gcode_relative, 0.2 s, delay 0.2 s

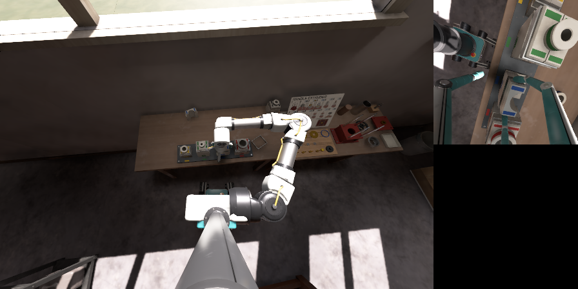R 358 -22 119, 8 1 -100, 99 -13 8, 98, tips 0 -65 200, 28 11 203, -63 34 202. Base. Camera 45 -6 1063, 36 1 -93, 1 -100 0

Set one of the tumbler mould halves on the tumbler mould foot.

G91 G1 X0.1 Y-0.7 Z-2.5 A0.0 B0.0 C0.0 S83.0
